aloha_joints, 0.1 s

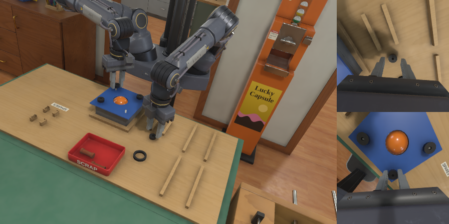R joints 32 57 72 101 -70 86 -165, 459 -139 100, 0 0 -100, 70 -71 0, 24. L joints -13 63 7 57 -27 69 -9, 613 54 52, -1 0 -100, 61 80 0, 40. Torso joints 537. Base. Camera 1283 116 634, -81 -3 -59, -17 97 18
[-0.223, 1.108, 0.115, 0.989, -0.475, 1.196, -0.161, 0.37, 0.565, 0.999, 1.251, 1.766, -1.218, 1.498, -2.880, 0.22, 0.537, 0.000, 0.000, 0.000]

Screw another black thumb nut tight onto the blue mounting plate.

[-0.223, 1.108, 0.115, 0.989, -0.475, 1.196, -0.161, 0.37, 0.565, 1.007, 1.241, 1.771, -1.227, 1.487, -2.875, 0.00, 0.537, 0.000, 0.000, 0.000]
